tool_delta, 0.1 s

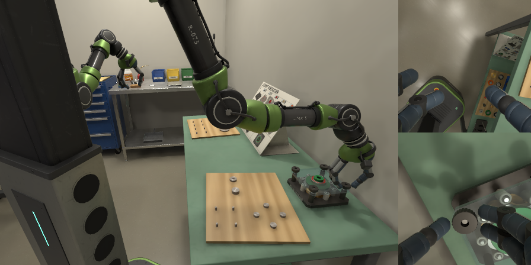R 462 439 554, -1 100 0, -98 -1 19, 31, tips 0 -24 145, 12 23 146, -12 24 147. L -350 208 1110, 5 98 17, 96 -10 28, 57, tips 0 31 145, 12 -57 147, -12 -29 147. Base. Camera 515, -1 41 91, 100 3 0

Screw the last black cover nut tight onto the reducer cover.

R500499501502500488501t500500500i500500500m500500500 L500500500t500500500i500500500m500499500 B500500500
